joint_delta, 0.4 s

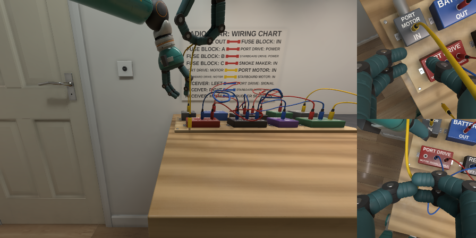R joints 146 60 -90 104 103 -76 151, 521 -45 240, 39 14 -91, 27 -96 -3, 0, tips 0 -8 129, 12 3 130, -12 3 130. L joints 127 43 -88 71 -74 65 -63, 645 -8 124, 25 -31 -92, -48 -86 16, 24, tips 0 21 146, 12 -20 146, -12 -20 146. Torso joints 396. Base. Head 0 13. Camera 191 0 125, 98 0 -22, 0 -100 0

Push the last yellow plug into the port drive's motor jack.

R485496495517480516519500t500504497i500498499m500496498 L513619511690476470575501t500501500i500499500m500499500 B500500500
